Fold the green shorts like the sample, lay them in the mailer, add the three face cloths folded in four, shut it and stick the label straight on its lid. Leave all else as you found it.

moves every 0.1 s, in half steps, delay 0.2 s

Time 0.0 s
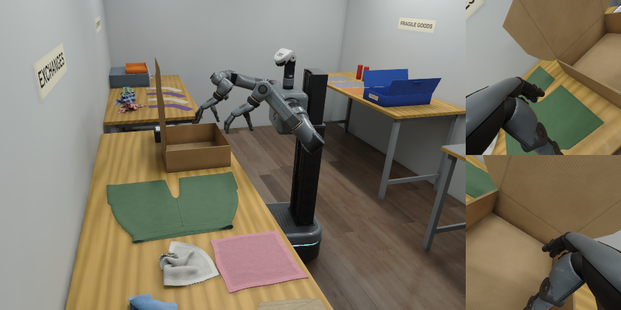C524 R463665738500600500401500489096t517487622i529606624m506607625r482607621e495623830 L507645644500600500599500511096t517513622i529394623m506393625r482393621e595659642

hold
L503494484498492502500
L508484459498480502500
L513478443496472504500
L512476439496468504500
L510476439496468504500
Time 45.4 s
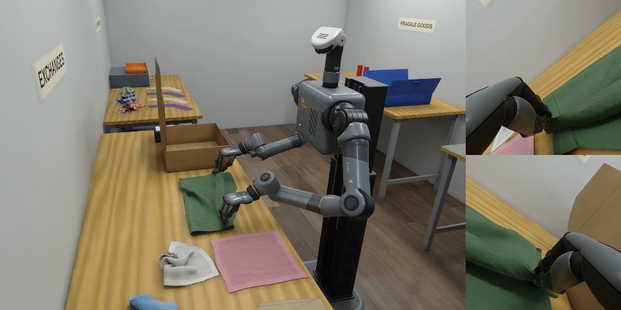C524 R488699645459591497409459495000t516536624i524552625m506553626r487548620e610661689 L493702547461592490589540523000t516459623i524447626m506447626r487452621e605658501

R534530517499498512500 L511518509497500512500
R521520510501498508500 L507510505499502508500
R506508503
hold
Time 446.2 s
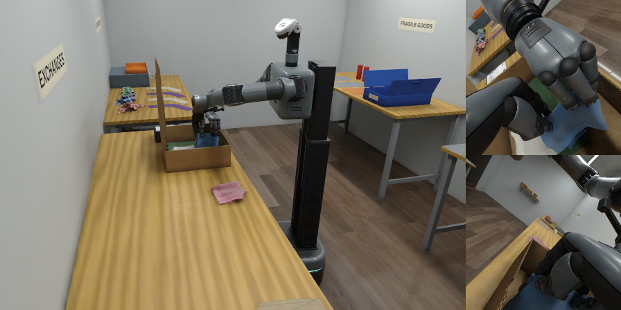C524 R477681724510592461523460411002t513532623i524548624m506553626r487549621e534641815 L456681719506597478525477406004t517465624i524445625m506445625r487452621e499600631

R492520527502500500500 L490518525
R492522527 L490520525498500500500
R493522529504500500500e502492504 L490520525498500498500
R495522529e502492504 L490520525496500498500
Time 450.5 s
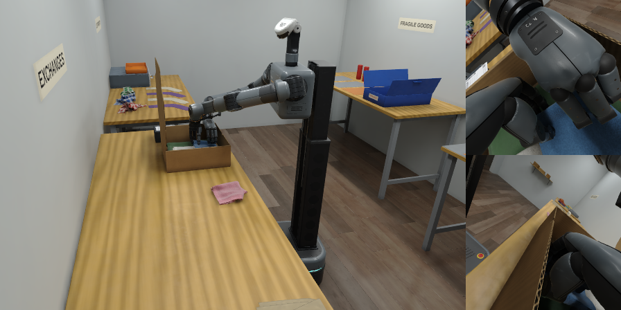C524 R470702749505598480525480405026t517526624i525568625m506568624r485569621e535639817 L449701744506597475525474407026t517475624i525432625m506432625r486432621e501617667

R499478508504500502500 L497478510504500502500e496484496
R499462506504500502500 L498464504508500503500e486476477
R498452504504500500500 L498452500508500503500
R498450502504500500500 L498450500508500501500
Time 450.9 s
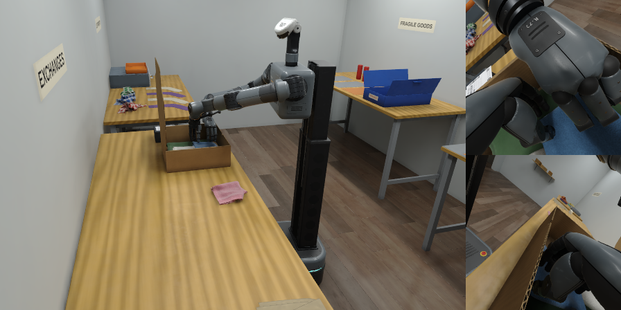C524 R470697751504599484525483405026t517526624i525568625m506568624r485569621e535635819 L448697747506597477525477406026t517475624i525432625m506432625r486432621e500614665

R498450498504504502500 L499452488510500501500
R497450492504508502500 L502452460510500503500
R497450488504510500500 L504450437510500503500
R497448484502510500500 L506450431512500503500e499470408
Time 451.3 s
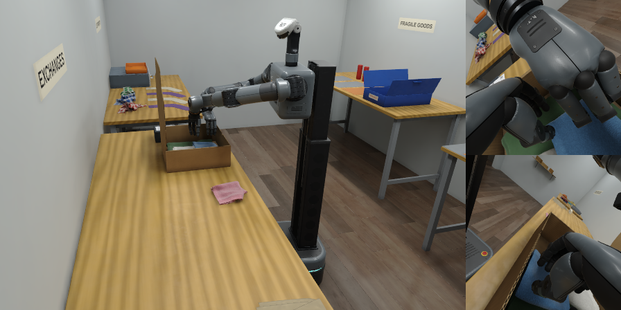C524 R469686752503599487523486404026t517526624i525568625m506568624r485569621e535631822 L448686745504599484525484405026t517475624i525432625m506432625r486432621e497609654

R497448484502512500500 L508452431512500501500
R497448486504512500500 L508454433510500501500
R497450488504510500500 L506454435510500501500
R495450488502512502500e495474509 L504452435510500501500
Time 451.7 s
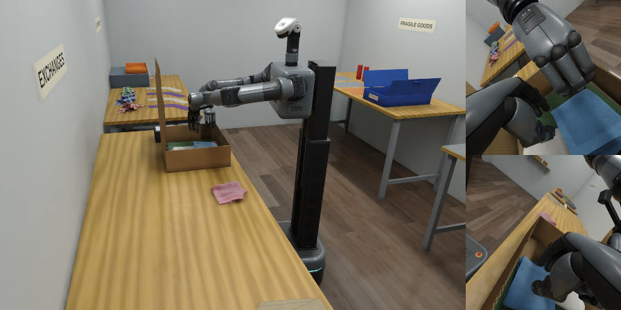C524 R468675749502599489515489402026t517526624i525568625m506568624r485569621e535626824 L449675730501600493526493404026t517475624i525432625m506432625r486432621e499603633

R497462490502510502500 L505464449508502501500
R500482496 L504484476
R500496500
hold
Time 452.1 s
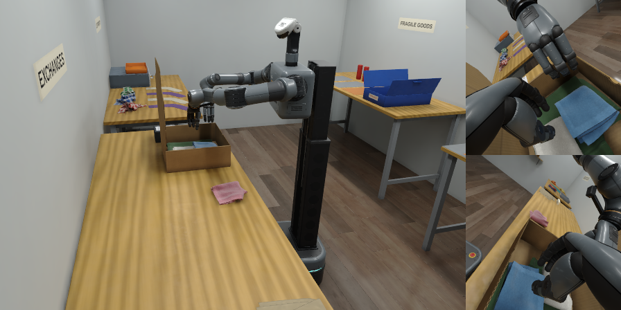C524 R468666746500600492508492401026t517526624i525568625m506568624r485569621e534622825 L450667718500600500525501403026t517475624i525432625m506432625r486432621e503600621

hold
hold
L500498498
R502500498 L500498498
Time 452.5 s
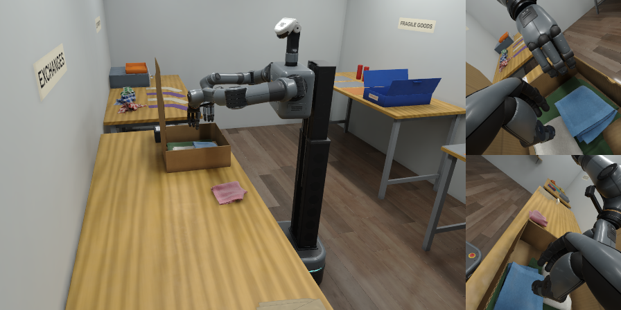C524 R467666747500600491508491401026t517526624i525568625m506568624r485569621e534622825 L449667719500600500525500403026t517475624i525432625m506432625r486432621e503600621

hold
L500500500
hold
hold
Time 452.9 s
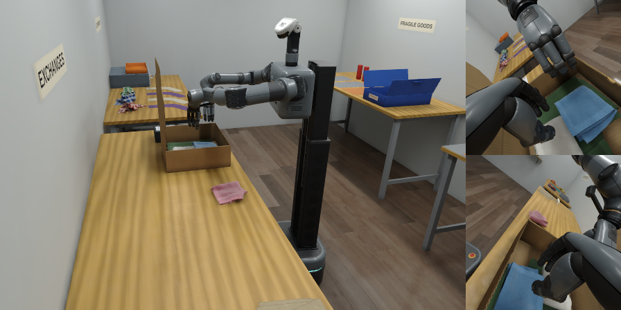C524 R468666746500600491508491401026t517526624i525568625m506568624r485569621e534622825 L449667718500600500525500403026t517475624i525432625m506432625r486432621e503600621

B500500501
B500500509
B500500524
L500500496500498500500 B500500541
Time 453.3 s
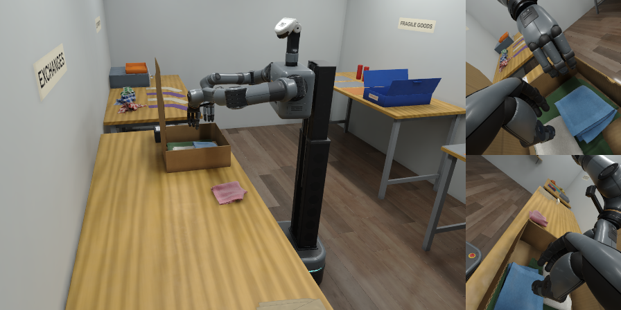C524 R468666746500600491508491401026t517526624i525568625m506568624r485569621e533622825 L449667718500600500525500403026t517475624i525432625m506432625r486432621e503600621

R499498494 B500500555
B500500564
R502500496500498500500 B500500568
R502500500 L502500500 B500500568
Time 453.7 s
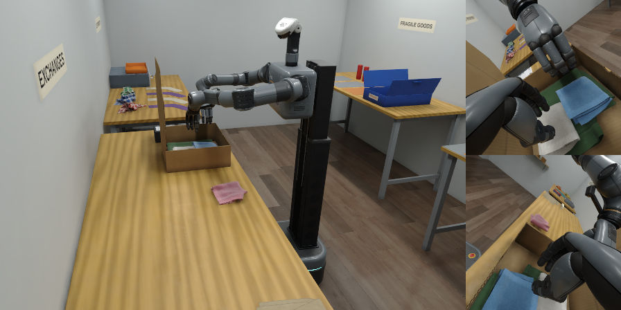C524 R463665730501600491521491403026t517526624i525568625m506568624r485569621e516622815 L449667700500600500538500408026t517475624i525432625m506432625r486432621e518600609

B500500564
B500500556
B500500543
B500500528
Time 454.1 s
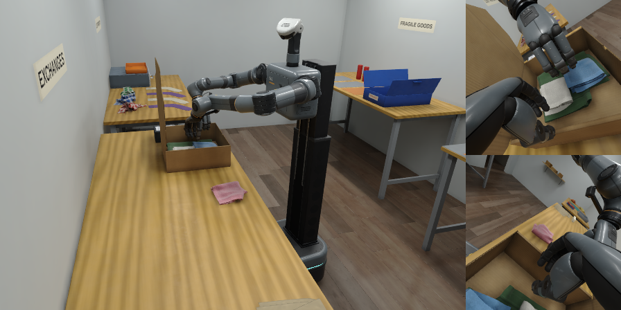C524 R462665705503600492541491409026t517526624i525568625m506568624r485569621e496622800 L454667672500600500556500417026t517475624i525432625m506432625r486432621e538600598

L498498504 B500500511
R499500506500502500500 L499498506
hold
hold
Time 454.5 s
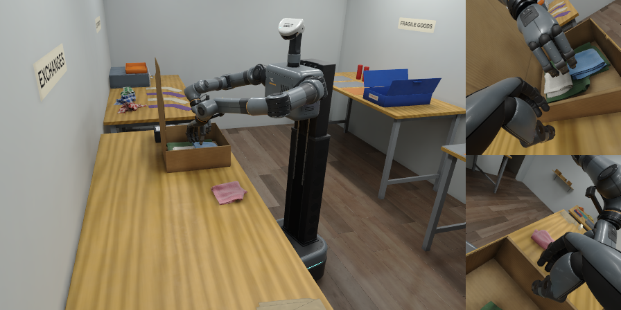C524 R462665696504600492547491412026t517526624i525568625m506568624r485569621e492622795 L457667663500600500562500422026t517475624i525432625m506432625r486432621e544600595

hold
hold
hold
hold
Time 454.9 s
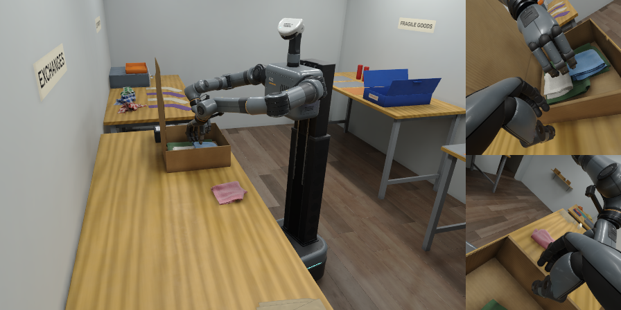C524 R462665697504600492546491412026t517526624i525568625m506568624r485569621e492622795 L456667664500600500562500421026t517475624i525432625m506432625r486432621e544600595

R509502467500502500500t500498500i500502500m500502500r500502500 L507500467500504500500t500501500i500499500m500498500r500498500
R516504430500506500500 L514502432500506500500t500502500i500498500
R520502414500508500500m500501500 L518504414500508500500
R520502414500508500500 L518502414500508500500
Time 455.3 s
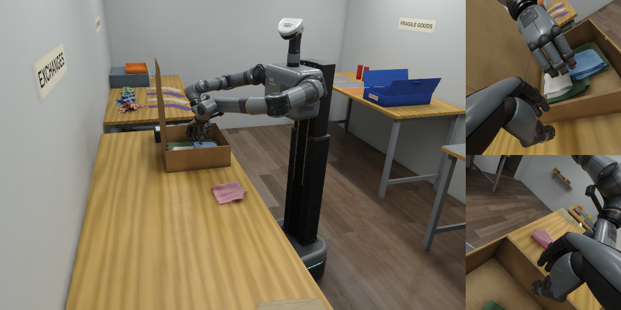C524 R463666693504600492545491411028t517525624i526569625m506569624r485570621e489625791 L457667659500600500560500420027t517475624i525431625m506431625r485431621e547601593

R518502418500506500500 L516502418500508500500e536502477
R519504422498506500500 L517502424500508500500e528500481
R519504422498508500500 L517502424500508498500e529502483
R519504422498508500500 L515502422500508498500e523504488
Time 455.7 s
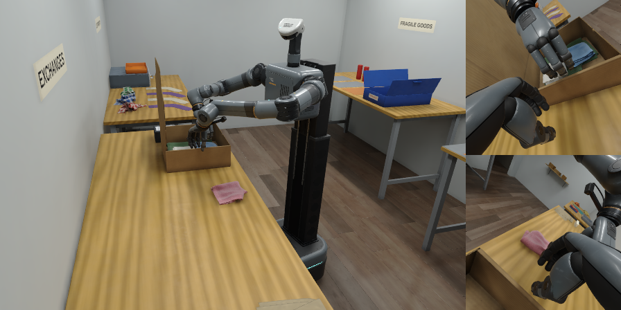C524 R467667673504600493540492409030t517524624i526570625m506570624r485570621e483631778 L461667640499600500555500417030t517477624i526430625m506430625r485430621e555602587

R519504420498508502500 L515502420500508500500
R519506420500508502500 L517502420500506500500
R519514426 L525506423500500500500
R520524430502504500500 L531508425500492500500
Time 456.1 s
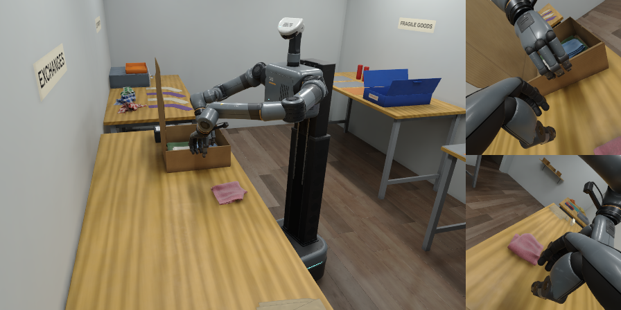C524 R471668656503600492535491407030t517524624i526570625m506570624r485570621e480634764 L464668623500600500550500414030t517477624i526430625m506430625r485430621e560603584

R522530434502504502500 L535512424500490498500e543492482
R522530434 L535510426500490500500
R520530434502502502500 L533508427500490500500
R520528434502504502500 L533510427500490500500
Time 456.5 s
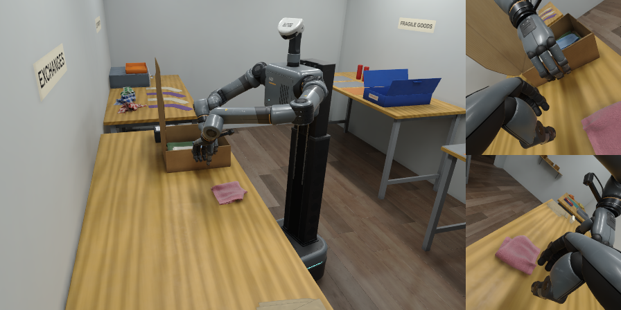C524 R475674640502600494532494405030t517524624i526570625m506570624r485570621e479639750 L471670606500600500555500416030t517477624i526430625m506430625r485430621e569603580

R520530434502504502500 L533512427500490498500
R520530434502504502500 L533512427498490498500
R520530434502504502500 L535512426498490500500e524496494
R520530436 L535510426500492500500e522496496
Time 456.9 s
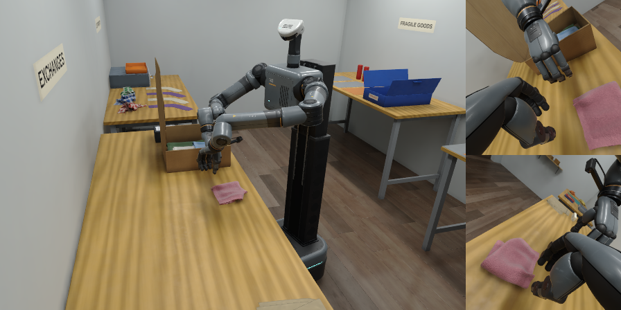C524 R479680625502600496530496405030t517524624i526570625m506570624r485570621e481641735 L478672589500600500561500421030t517477624i526430625m506430625r485430621e576603578

R520530436502502502500 L533510427500492500500e520500498
R520530434502504502500 L533512427500490500500e518504498
R520530432502504502500 L533510427500490500500e516504499
R519528440502504502500 L532510431500490500500e506504497
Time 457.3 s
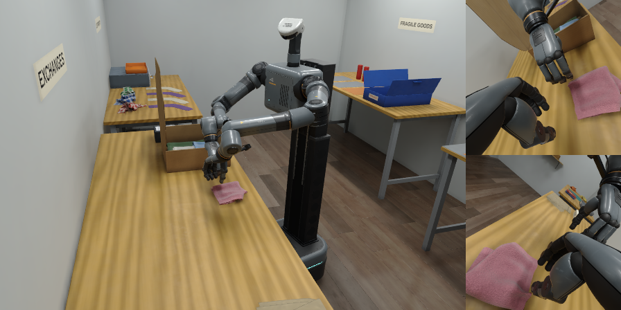C524 R483687611501600499528499404030t517524624i526570625m506570624r485570621e486639720 L485675573500600500566500425030t517477624i526430625m506430625r485430621e581603578

R511516463 L518506458e502500500
L505500487e498500500
L498498504e500502500
hold
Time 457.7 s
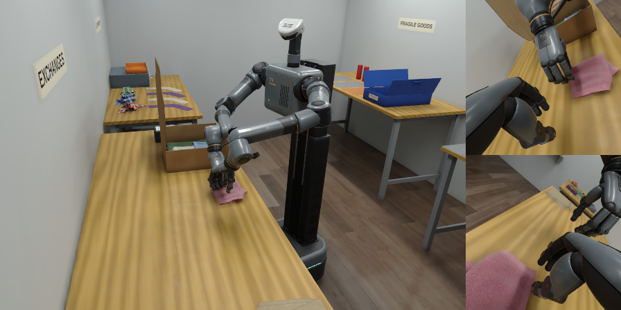C524 R486692600500600501526501403030t517524624i526570625m506570624r485570621e490638710 L490677561500600501570501429030t517477624i526430625m506430625r485430621e582604578

R500502502
R504516496
R507532489 L502500498
R507538489
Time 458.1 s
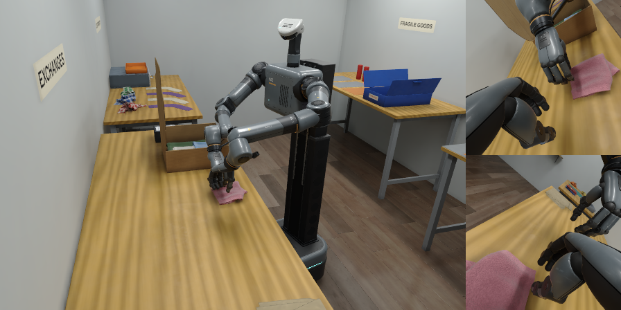C524 R486692600500600500525500403030t517524624i526570625m506570624r485570621e490639710 L490677561500600500570500429030t517477624i526430625m506430625r485430621e582604577

R507538491
R507536491
R507536491
R505538491
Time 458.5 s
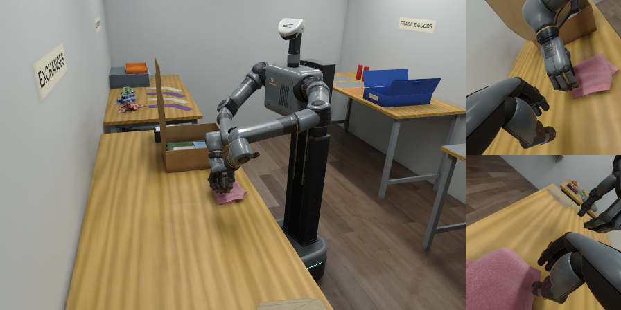C524 R488701598500600500525500403030t517524624i526570625m506570624r485570621e494640707 L490677561500600500570500429030t517477624i526430625m506430625r485430621e582604577

R505536491
R504526496
R502516498
R500514500
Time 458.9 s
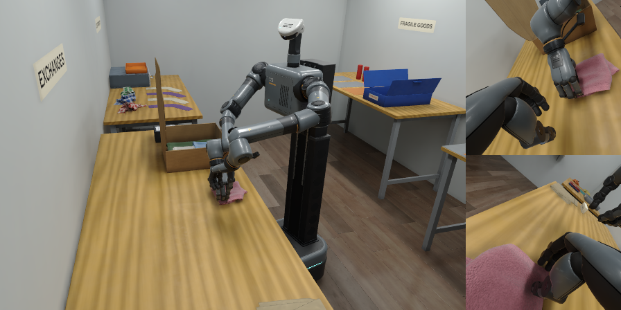C524 R489709596500600500525500403030t517524624i526570625m506570624r485570621e498641703 L490677561500600500570500429030t517477624i526430625m506430625r485430621e582604577

R500512500
R500510502
hold
R498508500500500500500
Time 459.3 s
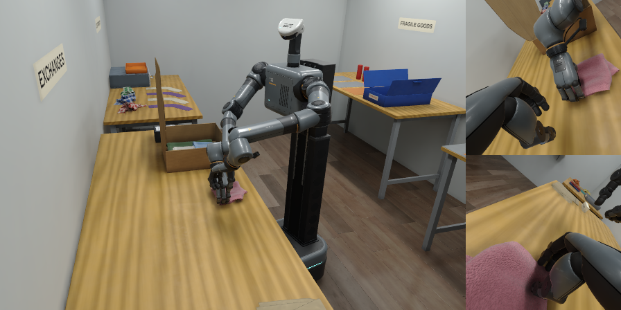C524 R489711596500600500525500403030t517523624i526570625m506569624r485570621e499641702 L490676561500600500570500429030t517477624i526430625m506430625r485430621e582604577

Rm500501501
Rt500503500i500498500m500498501r500497500
Rt500506500i500496500m500496500r500495500
Ri500496500m500495500
Rt500506500i500495500m500495500r500495500
